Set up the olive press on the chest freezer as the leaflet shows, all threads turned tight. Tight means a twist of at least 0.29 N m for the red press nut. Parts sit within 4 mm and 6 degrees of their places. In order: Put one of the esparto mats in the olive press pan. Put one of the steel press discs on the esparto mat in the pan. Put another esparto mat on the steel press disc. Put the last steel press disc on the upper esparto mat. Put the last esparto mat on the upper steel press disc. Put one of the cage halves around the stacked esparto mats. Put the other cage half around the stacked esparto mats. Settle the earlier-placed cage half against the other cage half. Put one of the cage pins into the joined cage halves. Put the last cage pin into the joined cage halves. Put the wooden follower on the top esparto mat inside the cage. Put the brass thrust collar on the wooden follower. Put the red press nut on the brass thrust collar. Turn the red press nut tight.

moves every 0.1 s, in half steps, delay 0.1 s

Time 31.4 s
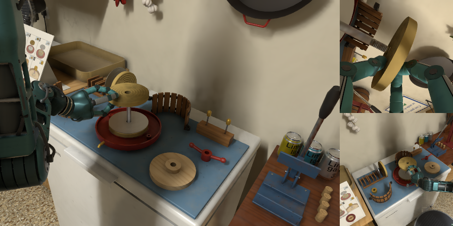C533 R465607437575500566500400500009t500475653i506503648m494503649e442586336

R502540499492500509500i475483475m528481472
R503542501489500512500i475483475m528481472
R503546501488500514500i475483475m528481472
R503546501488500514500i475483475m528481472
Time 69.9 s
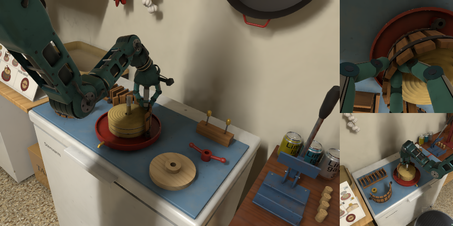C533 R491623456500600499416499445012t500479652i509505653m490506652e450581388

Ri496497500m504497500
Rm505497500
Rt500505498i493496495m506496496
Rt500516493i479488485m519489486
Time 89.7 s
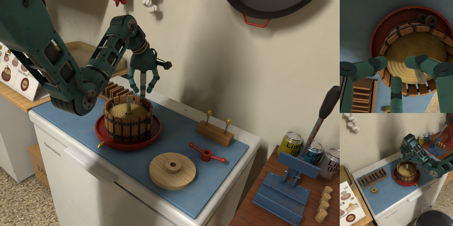C533 R489609455500600499417499444032t500476652i521512653m479512653e451580391

hold
hold
hold
R500500500
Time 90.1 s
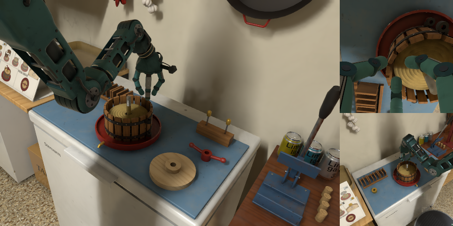C533 R492612457500600500416500446032t500476652i521512653m479512653e452579392

hold
R500508500
R500522500
R500532500
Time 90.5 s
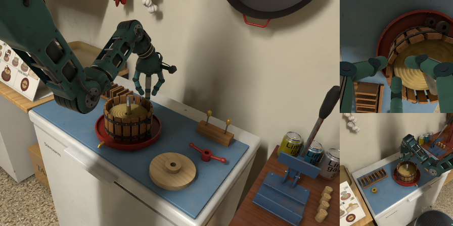C533 R492612457500600500416500446032t500476652i521512653m479512653e452579391

R500534500
R500534500t500505500i495497500m505497500
R500536500
R500528500t500505500i495497500m505497500
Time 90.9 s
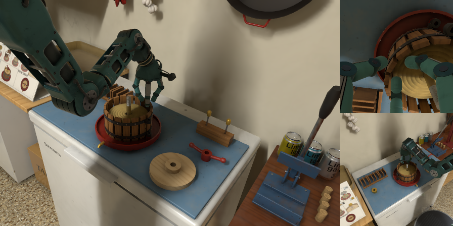C533 R492619457500600500416500446030t500477652i520512653m479512653e451580389

Rt500505500i495497500m505497500
Rt500505500i495497500m505497500
R499500498498500501500t500499500i495497500m505497500
Rt500498500i495497500m505497500
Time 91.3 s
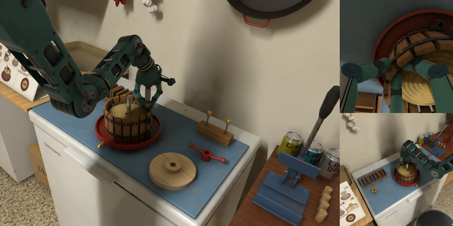C533 R492623457500600500416500446016t500483653i514508653m486508653e451581389

Ri495497500m505497500
Ri494497499m506497499
Ri494497499m506497499
Rt500507497i491495495m508495495
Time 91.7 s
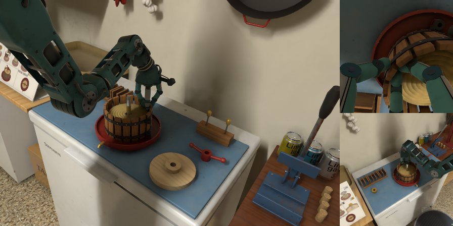C533 R492623456500600499416499446009t500481653i508505653m491505653e451581389

Rt500520490i478487483m522487483
Rt500530482i467481467m533481468
Rt500531479i464479462m535480463
Ri465480464m535480464
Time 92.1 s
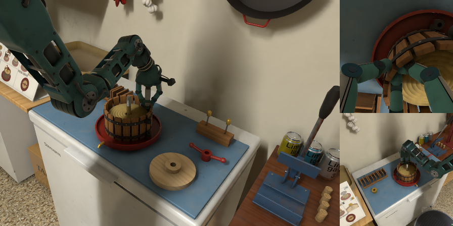C533 R492623456500600499416499446002t500484652i505503652m494503651e451581389

R498498501t500530480
R496498501
R494498502500498500500
hold
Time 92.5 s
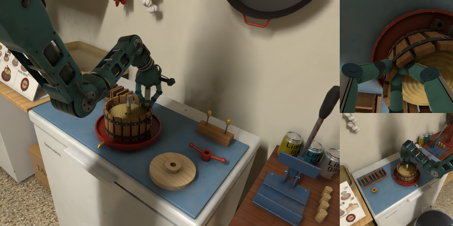C533 R492623457500600499416499446001t500485651i505503651m495503651e451581389

hold
hold
Rt500516492i480488485m520488485
Rt500499500i499500500m501500500
Ri501500500m499500500
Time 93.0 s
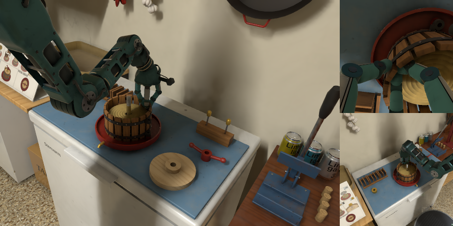C533 R492623457500600499416499445002t500484651i505503652m494503651e451581389

R500498500t500499499i501501499m499501499
Rt500500499i501501499m499501499
Rt500499499i501501499m499501499
Rt500492500i510506500m490506500
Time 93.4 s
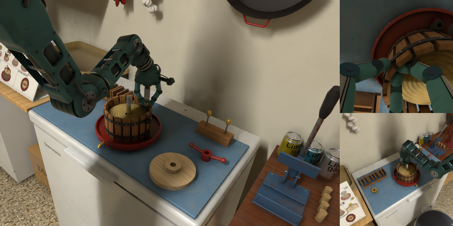C533 R492623457500600499416499445008t500481651i508504652m492505651e451581389

Rt500490501i513507501m490506501
Rt500494501i510506501m491505501
Rt500500501
Rt500503500
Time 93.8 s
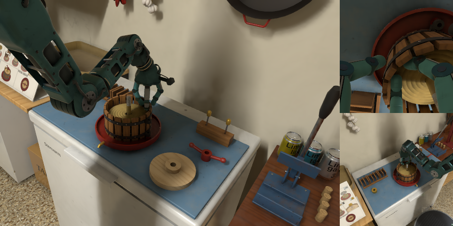C533 R492623457500600499416499445030t500473652i519511652m482510652e451581389

Rt500504500
Rt500503500
hold
hold
R500474500m499500500
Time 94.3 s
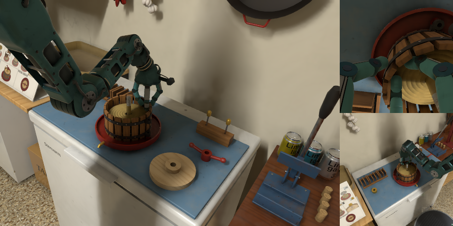C533 R492623457500600499416499445028t500477652i519511652m481511652e451581389

R504448499t500498500i502501500m498501500
R527444493500502500500m498501500
R555458489500506500500
R585476484500508500500
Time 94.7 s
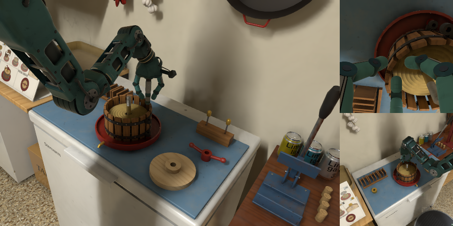C533 R494615456500600499416500446031t500476652i521512652m480512652e452579391

R605494480499508498500
R614500477499508498500
R616500476499508498500
R614500475501510497500
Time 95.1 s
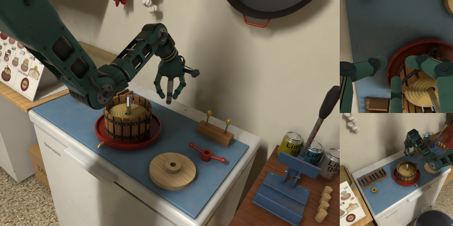C533 R515612452500600499413500451032t500475652i521512652m479512652e463575393

R614498475501510497500
R613498473501508497500
R612498471501508497500
R611498471503508497500
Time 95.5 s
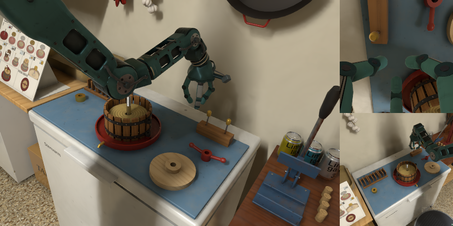C533 R540612447501600499410501457032t500475652i521512652m479512652e477567395

R607494473505508496500
R586496475503506497500
R563496480503506495500
R534498489
